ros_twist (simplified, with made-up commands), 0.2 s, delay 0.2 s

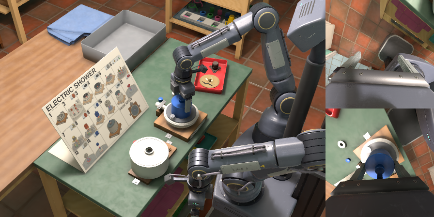R 414 -12 117, 0 0 -100, -87 49 0, 81. L 129 370 113, 0 0 -100, 42 -91 0, 110. Base. Camera -177 1031 1277, 39 -59 -71, -84 -55 0

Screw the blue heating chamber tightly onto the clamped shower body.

right_twist: {linear: {x: 0.000, y: 0.000, z: 0.000}, angular: {x: 0.00, y: 0.00, z: 0.00}}
right_gripper: {position: 0.092}
left_twist: {linear: {x: 0.000, y: 0.000, z: 0.000}, angular: {x: 0.00, y: 0.00, z: 0.00}}
left_gripper: {position: 0.110}
cmd_vel: {linear: {x: 0.000, y: 0.000}, angular: {z: 0.00}}
